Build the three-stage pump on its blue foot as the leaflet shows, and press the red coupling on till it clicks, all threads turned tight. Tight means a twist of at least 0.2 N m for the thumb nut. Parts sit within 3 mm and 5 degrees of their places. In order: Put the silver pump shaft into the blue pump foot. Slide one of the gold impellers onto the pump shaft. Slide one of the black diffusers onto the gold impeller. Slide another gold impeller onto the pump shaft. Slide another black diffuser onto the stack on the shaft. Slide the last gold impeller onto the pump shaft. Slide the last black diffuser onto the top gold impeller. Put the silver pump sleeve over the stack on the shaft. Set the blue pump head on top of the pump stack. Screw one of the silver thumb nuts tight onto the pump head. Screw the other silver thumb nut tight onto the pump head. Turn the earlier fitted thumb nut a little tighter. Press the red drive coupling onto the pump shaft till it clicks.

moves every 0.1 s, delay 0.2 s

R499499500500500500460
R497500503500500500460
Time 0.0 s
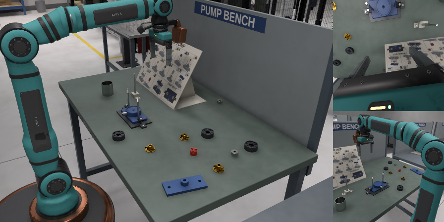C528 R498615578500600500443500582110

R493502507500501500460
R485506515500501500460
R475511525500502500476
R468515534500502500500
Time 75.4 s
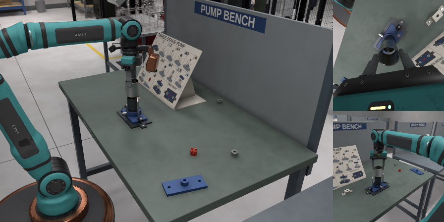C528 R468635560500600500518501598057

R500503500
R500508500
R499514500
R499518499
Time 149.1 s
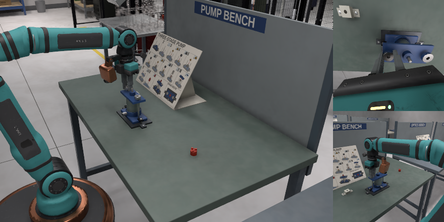C528 R462646572500600500572500430026

hold
hold
R500499500500497500500
R500499500500479500500
R500499500500457500500
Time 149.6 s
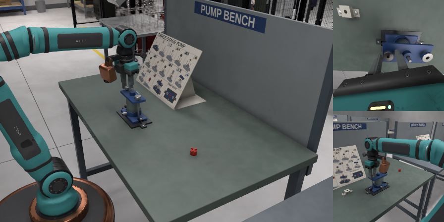C528 R462646571500600500572500430036

R499499499500440500500
R499499499500433500500
R499499499500432500500
R499499500500432500500
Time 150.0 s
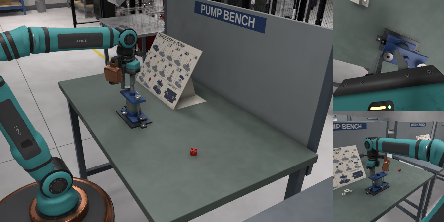C528 R462646571500600500597500475036

R499499500500432499500
R499499500500432499500
R499499499500432500500
R499499499500432500500
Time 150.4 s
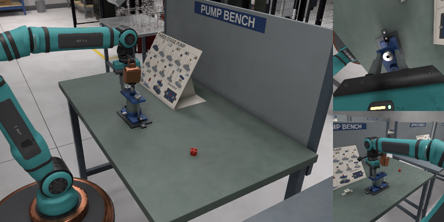C528 R462646572500600500583500556036

R499500499500432500500
R499499499501432500500
R499499499501432500500
R499499500501432500500
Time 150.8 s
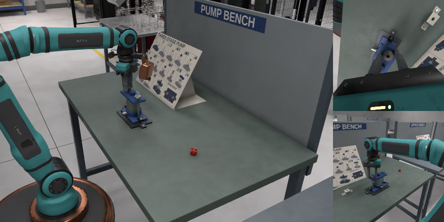C528 R462646571500600500514501599036

R499499500500432499500
R499499500500432499500
R500499499500432500500
R500499499500432500500
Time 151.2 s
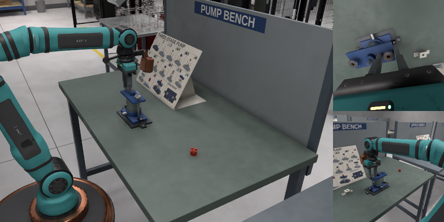C528 R462646572500600500444500583036

R500499499500432500500
R499499499500433500500
R499499499500433501500
R499499500500432501500
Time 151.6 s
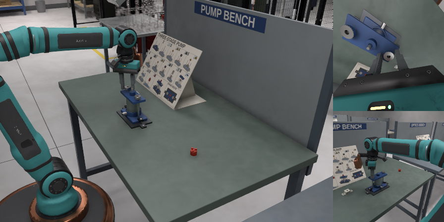C528 R462646572501600500401501514036

R499499500500432500500
R499499500500432500500
R499499499500432500500
R500499499500432500500
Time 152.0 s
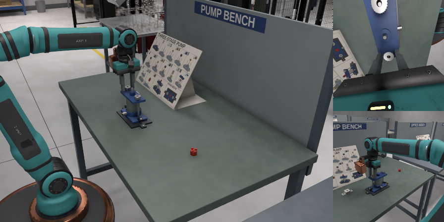C528 R462646572500600500423500436036

R500499499500432500500
R499499500500435500500
R499499500500453500500
hold
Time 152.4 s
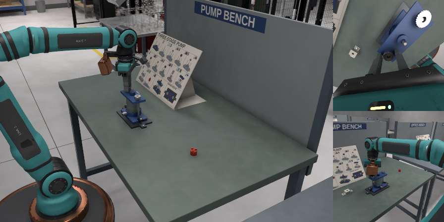C528 R462646571500600500496500400036

R499499499499493500500
R499500499499499500464
hold
hold
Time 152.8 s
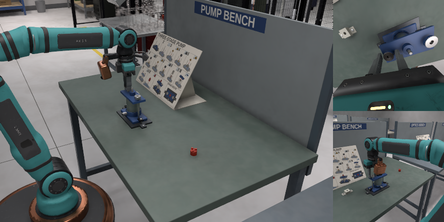C528 R462646571500600500537500407036

hold
R500499500500503500500
R500499500500521500500
R500499500500544500500
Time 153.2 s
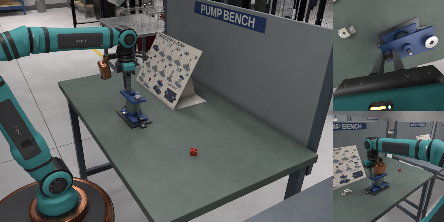C528 R462646571500600500537500407024

R500499500500561500500
R499499500500567500500
R499499500500568500500
R499499500500568500500
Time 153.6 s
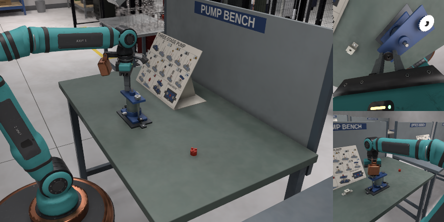C528 R462646571500600500486500401024

R500499500500568500500
R500499500500568500500
R500499500500568500500
R500499500500569500500
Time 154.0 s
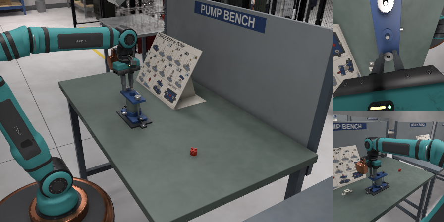C528 R462646571500600500417500444024

R500499500500569500500
R500499500500568500500
R500499500500568500500
R500499500500568500500
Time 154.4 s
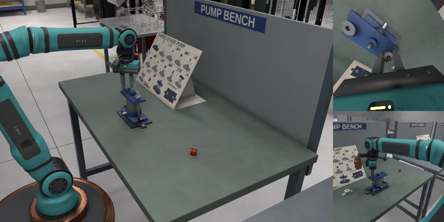C528 R462646571500600500403500525024

R500499500500568500500
R500499500500568500500
R500499500500568500500
R500499500500569500500
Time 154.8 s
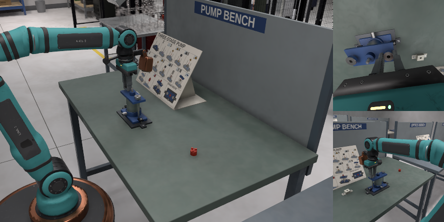C528 R462646571500600500453500588024

R500499500500569500500
R500499500500568500500
R500499500500568500500
R500499500500568500500
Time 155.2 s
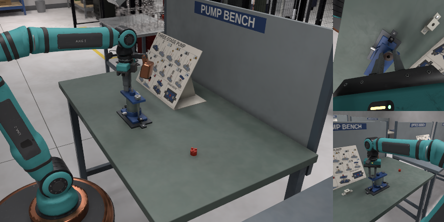C528 R462646571500600500544500590024

R500499500500568500500
R500498500500568500500
R500498499500568500500
R500498499500568500500
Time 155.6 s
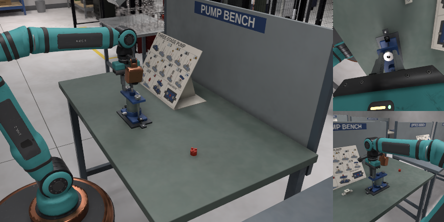C528 R462646572500600500593500538024

R500498499500568500500
R500498499500566500500
R500498500500548500500
hold
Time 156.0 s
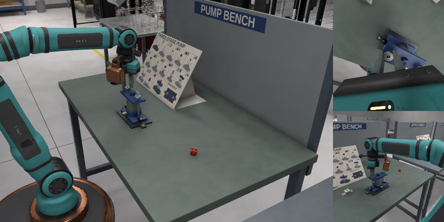C528 R462646571500600500590500457024

hold
hold
hold
R500498499501500500512
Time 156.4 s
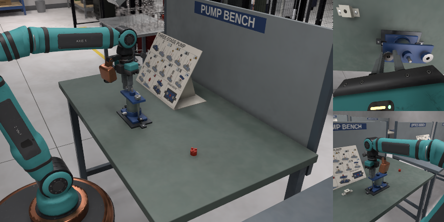C528 R462646571500600500572500431024

hold
R499499499500500500500
hold
R499499500500490500500
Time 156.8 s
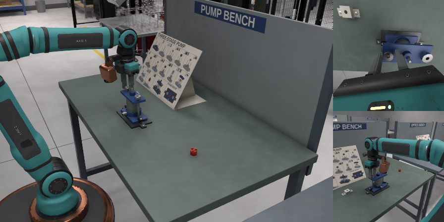C528 R462646571500600500572500430036

R499499500500468500500
R499499500500447500500
R499499499500435500500
R499499499500432500500
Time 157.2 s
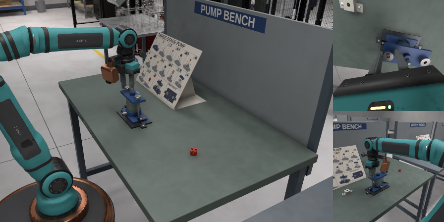C528 R462646572500600500585500448036

R499499499500432499500
R499499500500432499500
R499499500500432499500
R499499500500432500500
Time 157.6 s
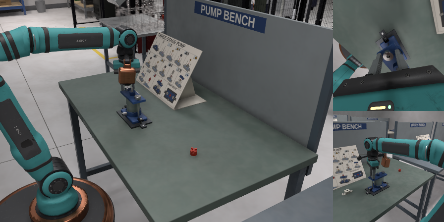C528 R462646571500600500596500527036

R499499499500432500500
R499499499500432500500
R500499499500432500500
R500499499501432500500
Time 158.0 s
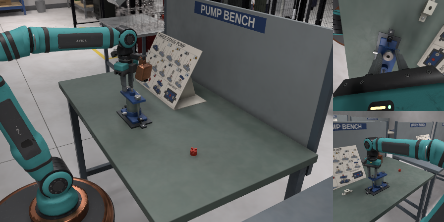C528 R462646572500600500544500590036

R500499499501433500500
R499499499501433500500
R499499500500432499500
R499499500500432500500
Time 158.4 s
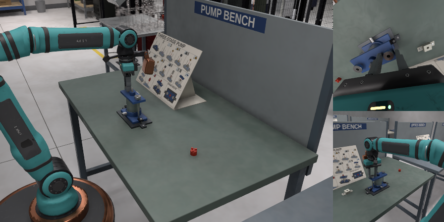C528 R462646571500600500463500593036

R499499500500432500500
R499499499500432500500
R499499499500432500500
R499499499500432500500
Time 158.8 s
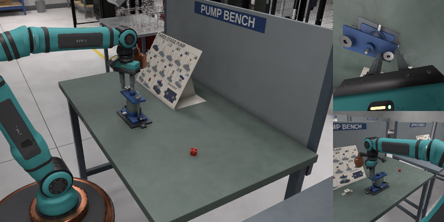C528 R462646572500600500406500534036

R500499500500432500500
R500499500500432500500
R499499499500432500500
R499499499500432501500
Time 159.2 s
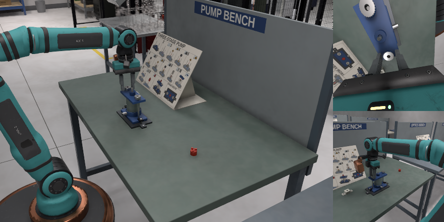C528 R462646572501600500412500453036

R499499499500432501500
R500499500500432500500
R499499500500433500500
R499499499500443500500
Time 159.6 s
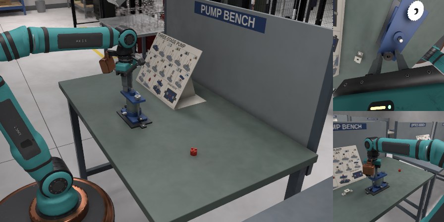C528 R462646571500600500476500403036

R499499499500465500500
R500499499500485500500
R499499500
R499499500499500500464
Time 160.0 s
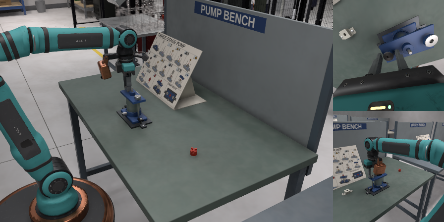C528 R462646571500600501536501407036

hold
hold
hold
R499499499500511499500
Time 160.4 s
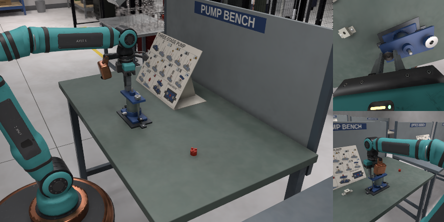C528 R462646571500600500537500407026

R499499499500532499500
R499499500500553500500
R499499500500564500500
R499499500500567500500
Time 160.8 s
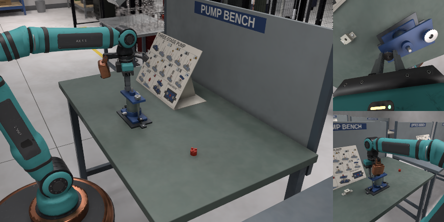C528 R462646571500600500516500401026

R499499500500568500500
R499499500500568500500
R499499500500568500500
R499499500500568500500
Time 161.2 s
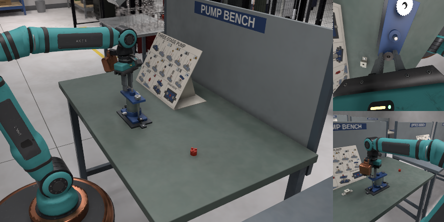C528 R462646571500600500438500421026

R500499500500568500500
R500499500500568500500
R500499500500568500500
R500499500500568500500
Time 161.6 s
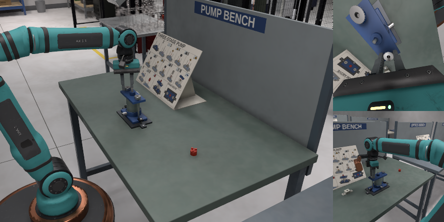C528 R462646571500600500400500493026

R500499500500568500500
R500499500500568500500
R500499500500568499500
R500499500500568499500
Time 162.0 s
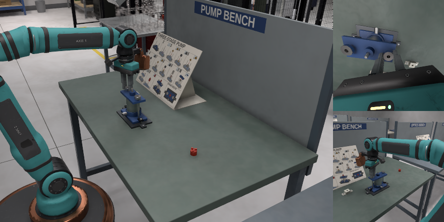C528 R462646571500600500428500570026

R500499500500568499500
R500499500500568499500
R500499500500568499500
R500499500500568500500
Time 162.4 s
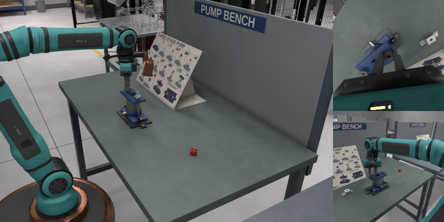C528 R462646571500600500504500600026

R500499500500568500500
R500499499500568500500
R500498499500568500500
R500498499500568500500
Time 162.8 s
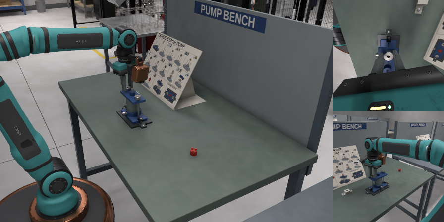C528 R462646572500600500577500564026

R500498499500568500500
R500498499500568500500
R500498499500568500500
R500498499500557500500
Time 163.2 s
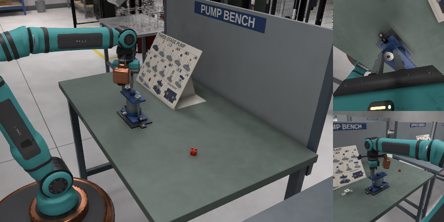C528 R462646572500600500599500486026

R500498499500536500500
hold
hold
hold
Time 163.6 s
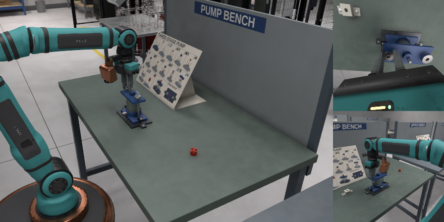C528 R462646572500600500572500431026

hold
R499498499500499500510
hold
hold
R500499500500500500500
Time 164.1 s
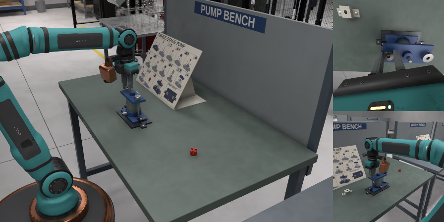C528 R462646572500600500572500430035

R500499500500490500500
R499499500500468500500
R499499499500447500500
R499499499500435500500
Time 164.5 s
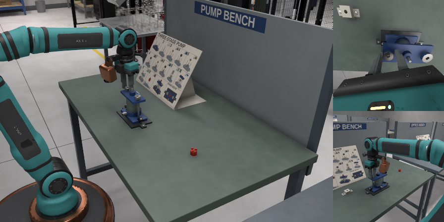C528 R462646572500600500574500432036

R499499499500432500500
R499499500500432500500
R499499500500432499500
R499499500500432499500
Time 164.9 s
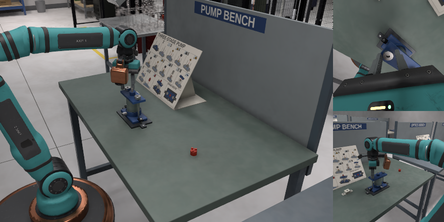C528 R462646571500600500600500496036

R499499499500432499500
R499499499500432500500
R499500499500432500500
R499499500500432500500
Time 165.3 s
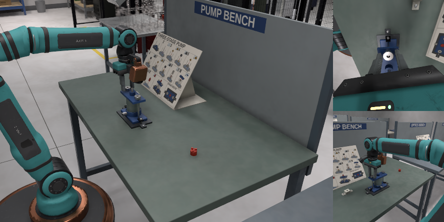C528 R462646572500600500569500572036

R499499499500432500500
R500499499501432500500
R500499499501432500500
R499499500501433500500
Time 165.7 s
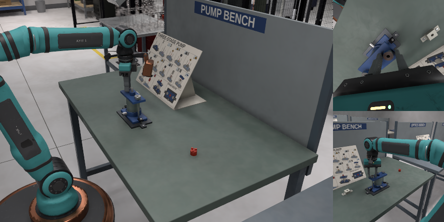C528 R462646572500600500493500600036

R499499500500433500500
R499499499500432500500
R500499499500432500500
R499499499500432500500
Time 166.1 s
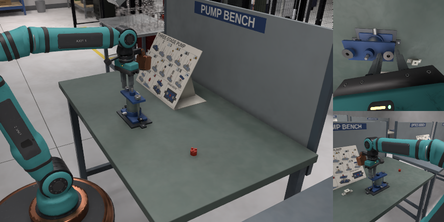C528 R462646572500600500421500562036

R499499500500432500500
R499499500500432500500
R500499499500432500500
R500499499500432500500
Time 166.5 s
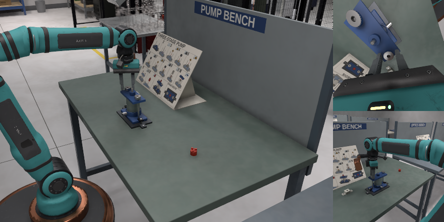C528 R462646572500600500402500483036

R499499499500432500500
R499499500500432500500
R499499500500432500500
R500499500500432500500
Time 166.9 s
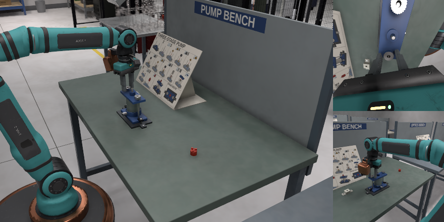C528 R462646571501600500456500410036

R499499499500443500500
R499499499499465500500
hold
hold
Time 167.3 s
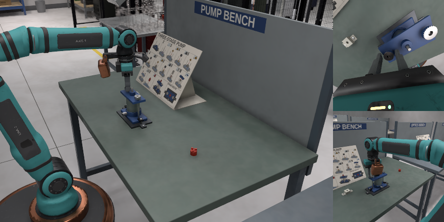C528 R462646572500600501525501403036

R500500500500500500464
hold
hold
hold
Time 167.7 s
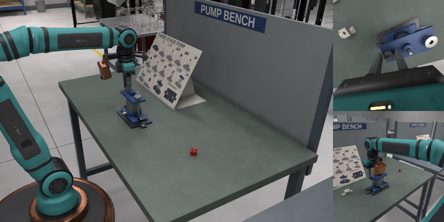C528 R462646571500600500537500407025

R499499500500511500500
R499499499500533500500
R499499499500553500500
R499499500500564500500
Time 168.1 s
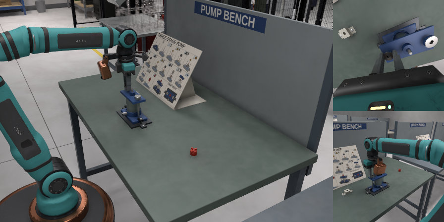C528 R462646571500600500535500406024

R499499500500567500500
R499499500500568500500
R499499500501568500500
R499499500501568500500
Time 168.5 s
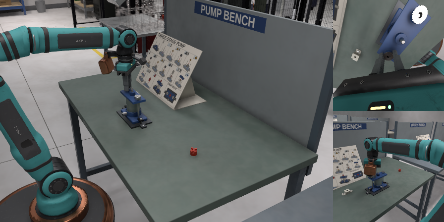C528 R462646571500600500466500406024

R499499500500568500500
R499499500500568500500
R500499500500568500500
R500499500500568500500
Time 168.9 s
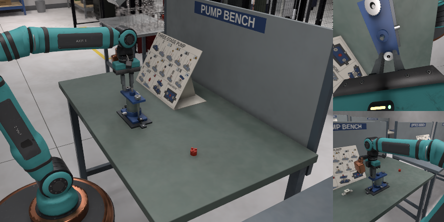C528 R462646571500600500407500463024

R500499500500568500500
R500499500500568500500
R500499500500568499500
R500499500500569499500
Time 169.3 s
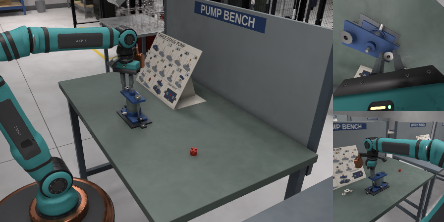C528 R462646571500600500410500544024

R500499500500570499500
R499499499500570500500
R499499499501570500500
R499499500500569500500
